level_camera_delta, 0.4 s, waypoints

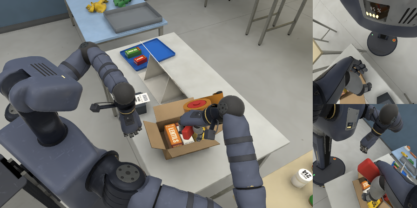R 93 660 424, -4 100 -7, -85 0 52, 6, tips -3 11 123, 20 33 74, 5 30 76, -8 23 75, -18 29 88. L -148 711 527, -22 77 60, -27 -64 72, 36, tips 15 -22 124, 21 -73 125, 4 -73 126, -13 -73 122, -28 -75 109. Base. Camera 1024, -2 75 67, 100 3 0

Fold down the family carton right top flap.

R499499501501499499500t499502500i500501497m500501496r500499496l503499499 L499500501500500500499t500501500i501500500l500500500 B491501421
